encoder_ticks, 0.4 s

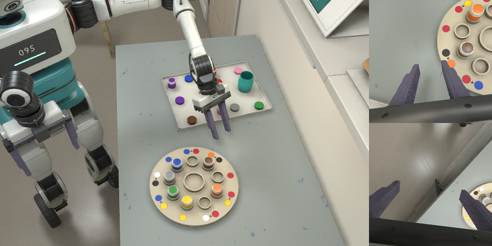R joints 115 25 -95 87 -67 97 -118, 466 -100 313, 0 0 -100, 0 100 0, 128. L joints 103 69 -121 92 -99 46 28, 571 442 98, 47 0 -88, 0 -100 0, 46. Torso joints 378. Camera 1108 -157 1123, -49 39 -78, 62 79 1
3362,2333,970,3035,1283,3155,709,128,3219,2832,674,3091,919,2566,2364,46,378

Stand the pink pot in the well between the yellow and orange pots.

3362,2332,970,3035,1283,3156,709,128,3233,3026,688,3158,930,2588,2216,46,378
